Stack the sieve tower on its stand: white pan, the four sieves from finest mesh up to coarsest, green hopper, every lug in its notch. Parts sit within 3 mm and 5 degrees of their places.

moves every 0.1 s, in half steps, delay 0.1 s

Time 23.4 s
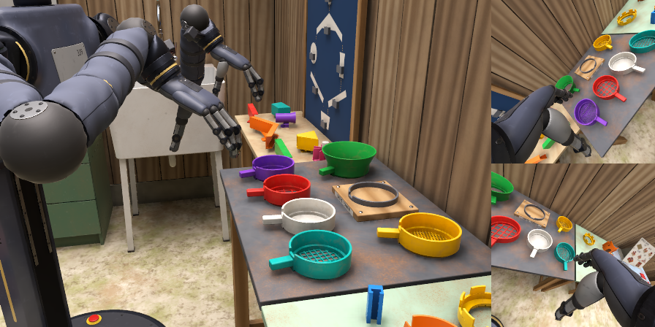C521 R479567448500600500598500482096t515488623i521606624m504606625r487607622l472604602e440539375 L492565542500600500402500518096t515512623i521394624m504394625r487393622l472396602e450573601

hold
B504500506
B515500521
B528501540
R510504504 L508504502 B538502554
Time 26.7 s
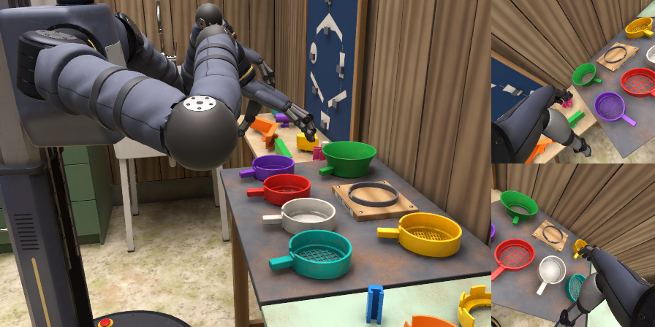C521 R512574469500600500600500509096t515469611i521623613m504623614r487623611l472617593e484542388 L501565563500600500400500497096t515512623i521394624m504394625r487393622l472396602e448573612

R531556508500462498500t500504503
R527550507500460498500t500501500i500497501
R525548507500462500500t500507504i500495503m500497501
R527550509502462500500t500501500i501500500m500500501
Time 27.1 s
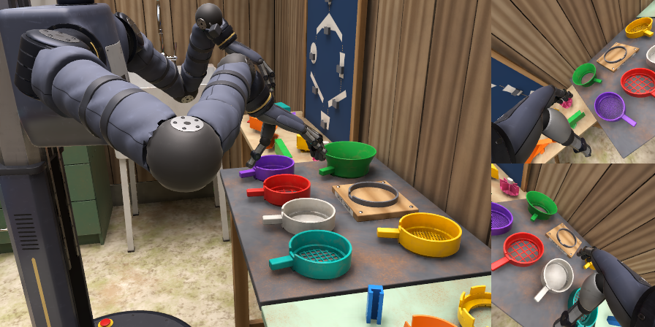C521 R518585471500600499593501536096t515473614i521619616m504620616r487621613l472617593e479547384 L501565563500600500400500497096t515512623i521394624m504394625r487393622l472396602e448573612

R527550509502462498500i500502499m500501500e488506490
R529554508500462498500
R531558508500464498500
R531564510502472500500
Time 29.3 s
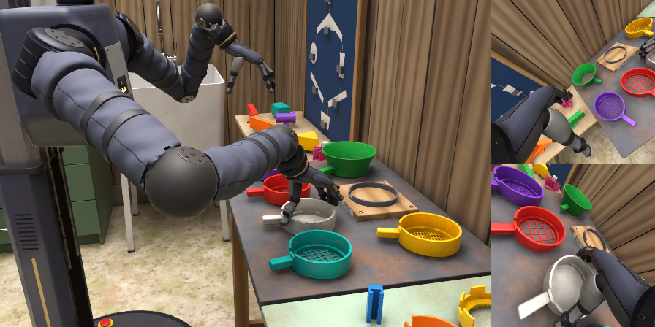C521 R530617475500600500573500569096t515476616i521617617m504617619r487617615l472612597e477558386 L501565563500600500400500497096t515512623i521394624m504394625r487393622l472396602e448573612

Rt500501501i500495503m500494503r500496503l500493505
Rt500497498i500493504m500494503r500496503l500492506
Ri500492505m500495503r500495503
Ri500499500m500495503r500495503
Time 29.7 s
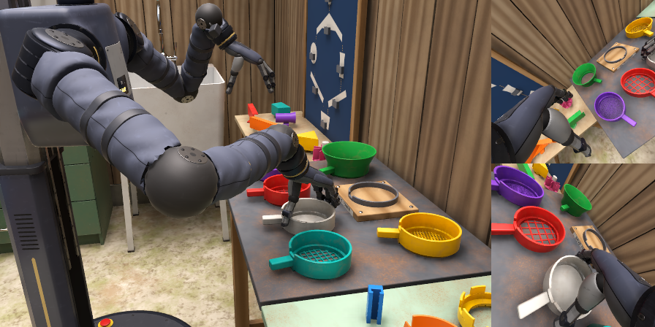C521 R530617475500600500573500569096t515475616i521611621m504610623r488612618l472602603e477558386 L501565563500600500400500497096t515512623i521394624m504394625r487393622l472396602e448573612

Rm500495502r500495503l500501500
Rm500494501r500495502
Rt500504502i500497501m500499500r500495501
Rt500512505i500492503m500497500
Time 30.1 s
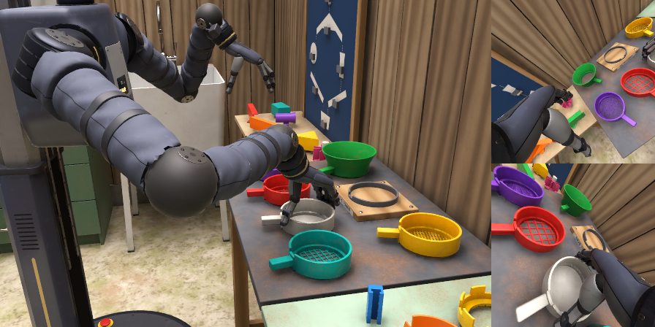C521 R530617475500600500573500569096t515474615i521611621m504607625r488607621l472603603e477558386 L501565563500600500400500497096t515512623i521394624m504394625r487393622l472396602e448573612

Rt500520508i500488505m500494501
R500496500t500518506i500489503m500491501r500496501
R502488502t499515505i500487504m500489502r500494502
R511476506t497513503
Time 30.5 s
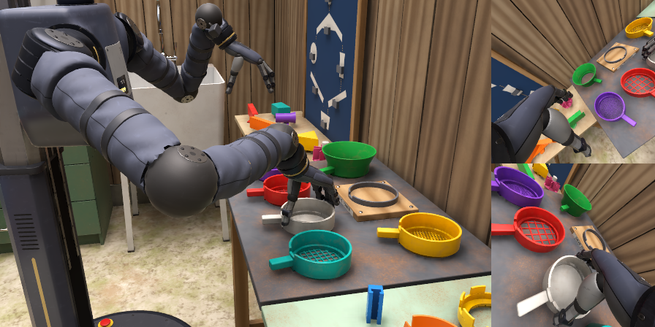C521 R530616475500600500573500569096t518481620i521610621m504610624r487606621l472603603e477557386 L501565563500600500400500497096t515512623i521394624m504394625r487393622l472396602e448573612

R526460515t495512503m501487502
R544454527500498500500t494511502i500485504
R562456540500494500500e546476547
R575464547500492500500e550476558
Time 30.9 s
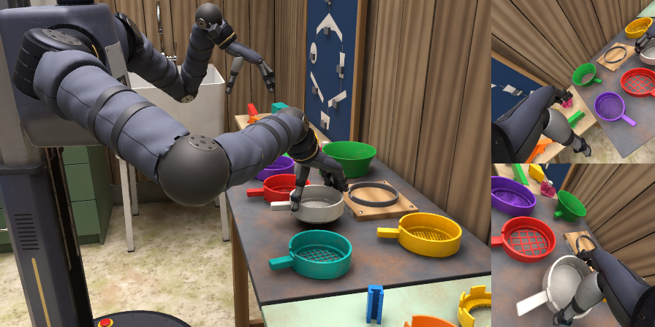C521 R537608479500600500572500570096t516481620i521610622m504609624r487605622l472603603e481555390 L501565563500600500400500497096t515512623i521394624m504394625r487393622l472396602e448573612

R580472550500492500500e548482568
R582482550500492500500e545488576
R584488553500492498500t495510502i499487504r501495501
R582492550500494498500
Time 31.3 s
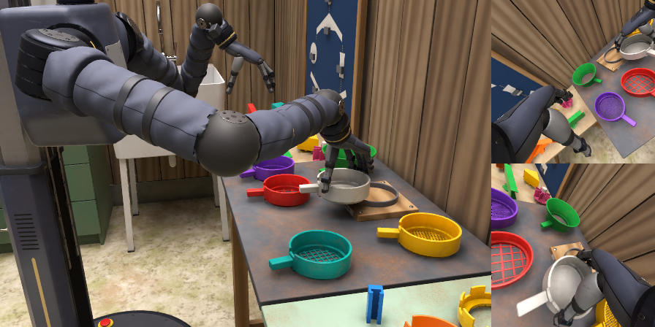C521 R554603489499600500567501574096t516481619i521609622m504609624r487605622l472603603e492551404 L501565563500600500400500497096t515512623i521394624m504394625r487393622l472396602e448573612

R575498547500496498500
R562504538
R549510530
R535512519500500498500
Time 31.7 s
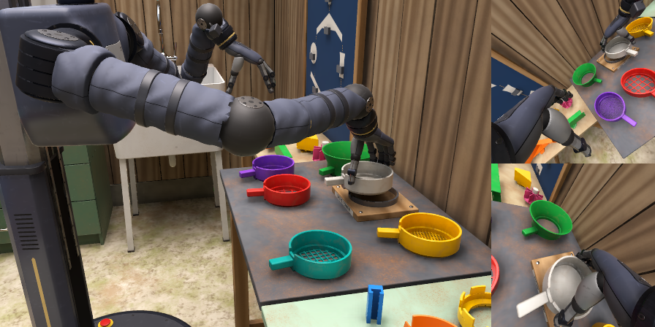C521 R569603499499600500565500576096t515481619i521609622m504609625r488605622l472603603e498550422 L501565563500600500400500497096t515512623i521394624m504394625r487393622l472396602e448573612

R520512510t495509502r501494501
R507510503
hold
hold
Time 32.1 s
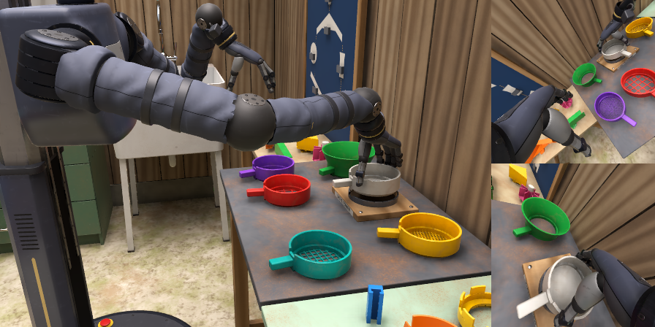C521 R573606501500600500565500576096t515480619i521609622m504609625r488605622l472603603e499551430 L501565563500600500400500497096t515512623i521394624m504394625r487393622l472396602e448573612

hold
R500502502
R502506502502498502500
R502510502503496505500t497509502
R502510500
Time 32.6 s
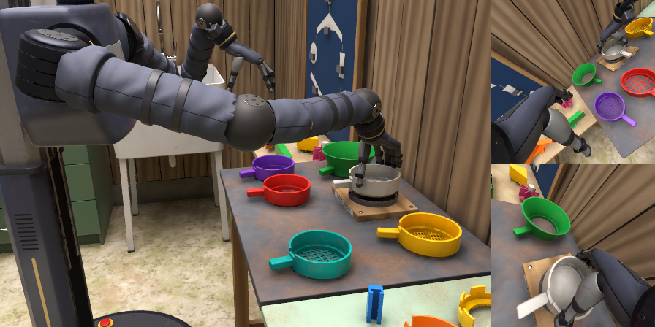C521 R573606501500600501565500576096t514480619i521609622m504609625r488605622l472603603e499551431 L501565563500600500400500497096t515512623i521394624m504394625r487393622l472396602e448573612

R502508500
R500508500
R500508500
R500510500
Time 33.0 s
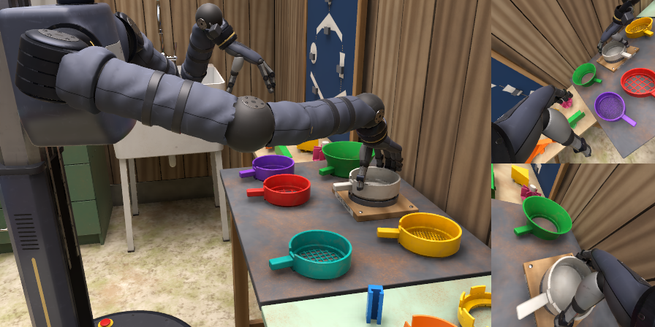C521 R574609501498600502564500577096t514479618i521608622m504608625r488604622l472603603e498552432 L501565563500600500400500497096t515512623i521394624m504394625r487393622l472396602e448573612

R500510500t498510503r501494501
hold
hold
hold
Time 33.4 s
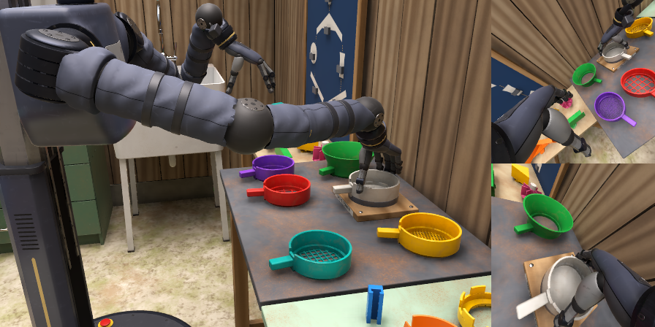C521 R574610501498600502564500577096t515479619i521608622m504608625r488604622l472603603e498553433 L501565563500600500400500497096t515512623i521394624m504394625r487393622l472396602e448573612

hold
Rt498507502i499493502m500493501r500496501
Rt500501500i500499500m500499500r500499500
Rt500499499i500501499m500501499r500501500l500501499
R500502500t500498499i500502499m500502499r500503500l500503498
Rt499497498i500503498m500503498r500504499l500504497
Rt500495496i500507496m500509494r500508496l500509494
Rt500493495i500509495m500510493r500514491l500510493
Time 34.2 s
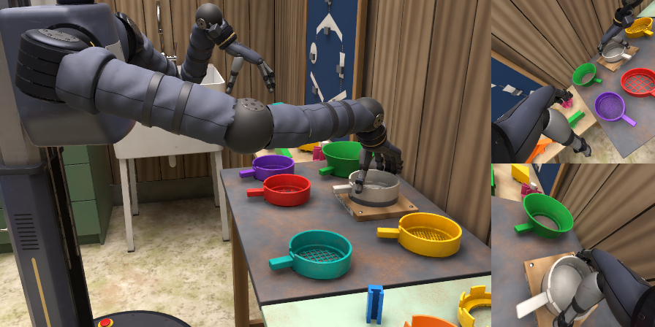C521 R574611501498600501564500577096t516476617i521611621m504611623r487607621l472605601e498553433 L501565563500600500400500497096t515512623i521394624m504394625r487393622l472396602e448573612

Rt499498498l499509493
Ri500503498
Rt500503501r500502499
R500494500l500501499
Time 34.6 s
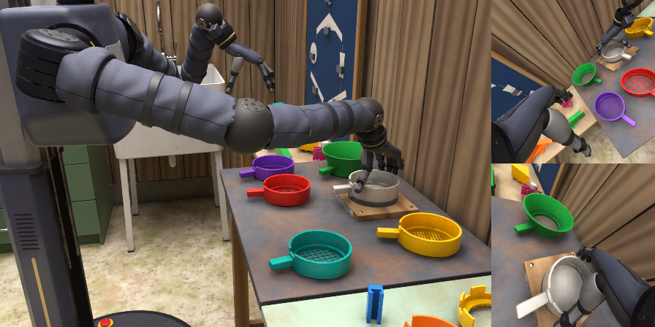C521 R574611501498600501564500577096t515472614i521620616m504620617r487621613l472616593e498553433 L501565563500600500400500497096t515512623i521394624m504394625r487393622l472396602e448573612

R500480500
R493464505
R477444516500498500500e508474479
R455440534500494500500e507468475
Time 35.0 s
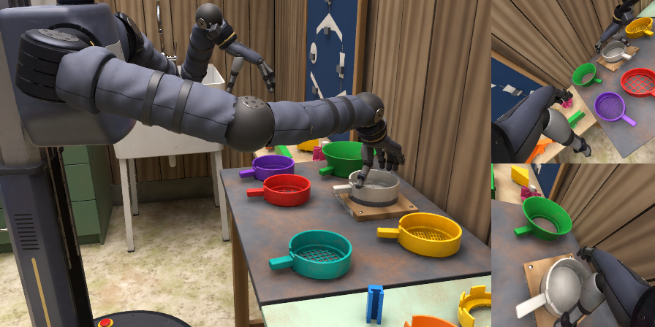C521 R573607502498600501564500577096t514474614i521619616m504621616r487621613l472617593e499552432 L501565563500600500400500497096t515512623i521394624m504394625r487393622l472396602e448573612

R433458552500490500500
R416482565498486500500
R412498569498484500500
R411506571500482500500
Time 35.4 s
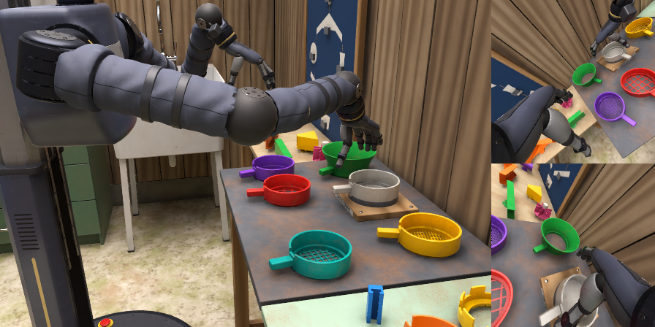C521 R560598512499600501558500581096t514474614i521619616m504621616r487621613l472617593e499548428 L501565563500600500400500497096t515512623i521394624m504394625r487393622l472396602e448573612

R412512569500482500500
R412518569500484500500
R412520569500484500500e498512530
R414522569500486498500e498512534
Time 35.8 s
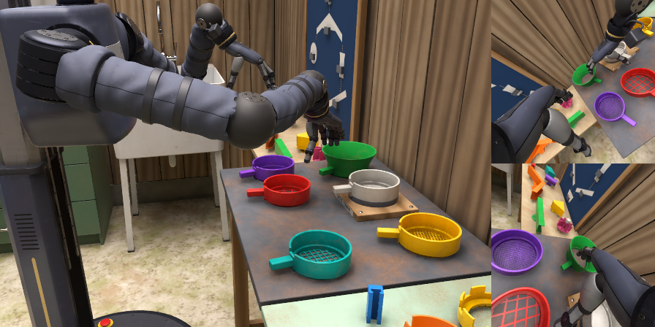C521 R541600527499600500548500588096t514474614i521619616m504621616r487621613l472617593e499551432 L501565563500600500400500497096t515512623i521394624m504394625r487393622l472396602e448573612

R414526567500488498500e496516542
R419528564500492500500
R431526554
R445522541
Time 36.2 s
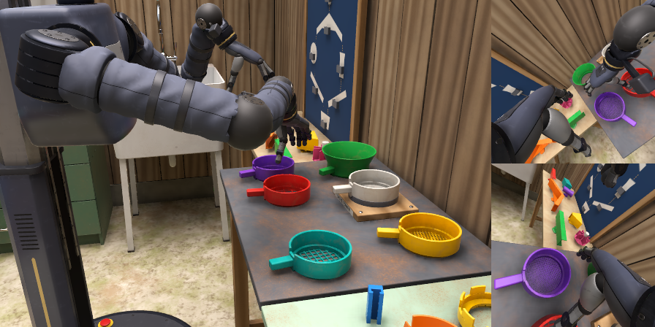C521 R523606541500600500540500592096t514474614i521619616m504621616r487621613l472617593e498554440 L501565563500600500400500497096t515512623i521394624m504394625r487393622l472396602e448573612

R467516526
R481512515
hold
hold
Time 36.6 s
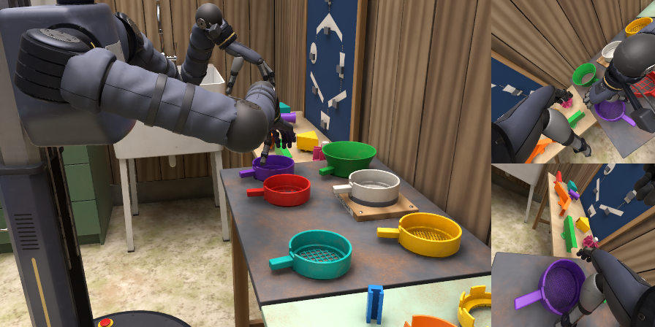C521 R515610548500600500540500592096t514474614i521619616m504621616r487621613l472617593e496557446 L501565563500600500400500497096t515512623i521394624m504394625r487393622l472396602e448573612

hold
hold
R500516500
R500532500
R500534500
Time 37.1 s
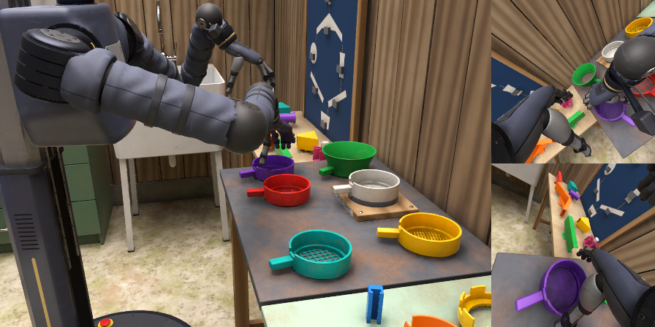C521 R515611548500600500540500592096t514474614i521619616m504621616r487621613l472617593e496558446 L501565563500600500400500497096t515512623i521394624m504394625r487393622l472396602e448573612

R502526500
R500516500
hold
hold
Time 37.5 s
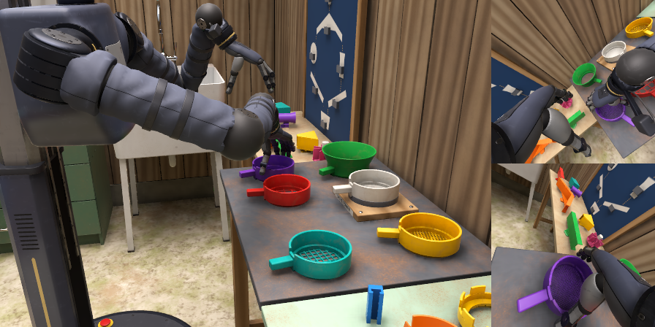C521 R515617548500600500540500592096t514474614i521619616m504621616r487621613l472617593e495561446 L501565563500600500400500497096t515512623i521394624m504394625r487393622l472396602e448573612

hold
Rt501504503i500495503m500495503r500495504l500495504
hold
Rt500504503i500496503m500495504r500494504l500495504
Ri500497502m500496503r500493504l500493505
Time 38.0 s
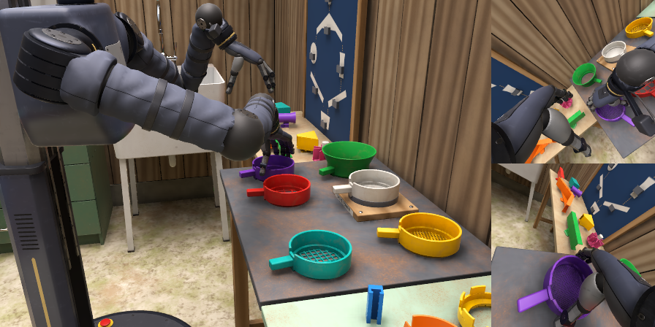C521 R515617548500600500540500592096t515477617i521615618m504616619r487617616l472610598e495561446 L501565563500600500400500497096t515512623i521394624m504394625r487393622l472396602e448573612

Ri500496503m500495503r500493503l500492505
Rt500497498i500495503m500494503r500494503
Ri500499501m500495503r500495502
Ri500501499m500495503r500496502
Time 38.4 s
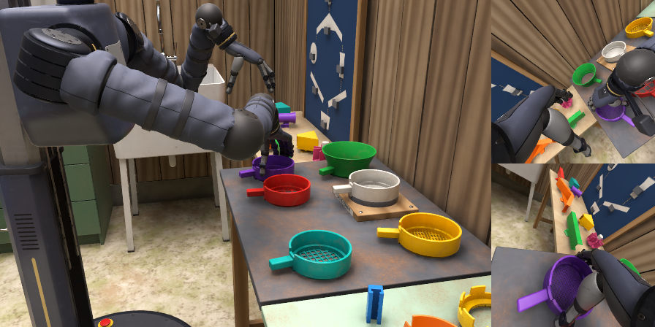C521 R515617548500600500540500592096t515476616i521612621m504610624r487608621l472601604e495561446 L501565563500600500400500497096t515512623i521394624m504394625r487393622l472396602e448573612

Rm500495502r500496501l500501500
Rt500501500i500498501m500499500l500505497
Rt500509504i500494503m500498500l500503498
Rt500517506i500489504m500496500l499500500
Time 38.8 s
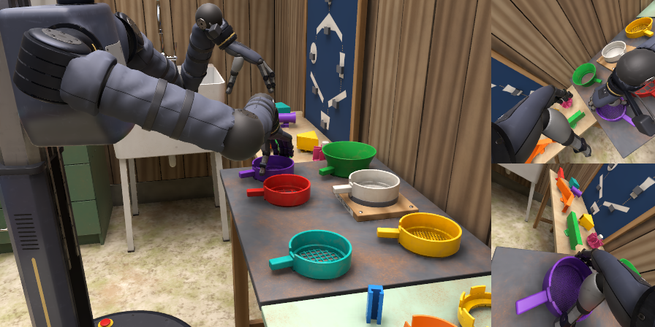C521 R515617548500600500540500592096t515475616i521612621m504608625r487605622l472603603e495561446 L501565563500600500400500497096t515512623i521394624m504394625r487393622l472396602e448573612

Rt500520507i499488504m500492501r500496501l499499501
Ri499488504m500490502r500494502l499501500
R500496500t498514504i499487504m500489502r501492502
R502488498t497513503r501493502
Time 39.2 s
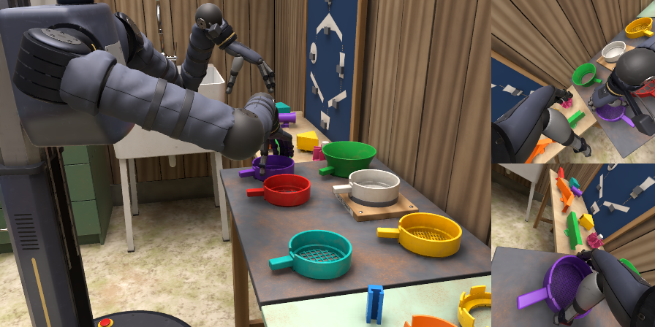C521 R515616548500600500540500592096t517482620i521611621m503610624r487606622l472602604e495561446 L501565563500600500400500497096t515512623i521394624m504394625r487393622l472396602e448573612

R509470494t496513502m501488501
R519450483t495512502
R536438470500502500500e517460473
R555438456500506500500e519456465
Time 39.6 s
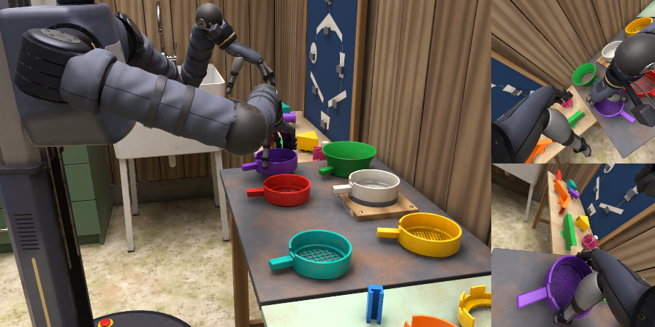C521 R519607544500600500541500591096t517483620i521611621m503609624r487606622l472602604e497556443 L501565563500600500400500497096t515512623i521394624m504394625r487393622l472396602e448573612

R569442446500510500500t494511502i499486504r502493502
R575452439500510500500
R577462437500512500500
R579470436500512500500t494510502r502494501
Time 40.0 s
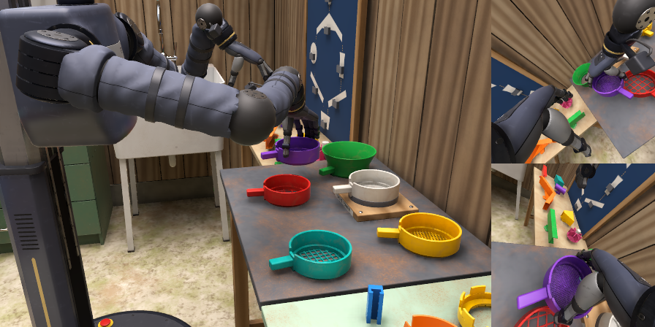C521 R535597532500600500547500588096t516482620i521610621m504609624r487606622l472602604e500549434 L501565563500600500400500497096t515512623i521394624m504394625r487393622l472396602e448573612

R582474434500512500500
R584478433500512500500
R584484433500512500500
R582490434500510500500t495510502m501487502r501493502e501484484
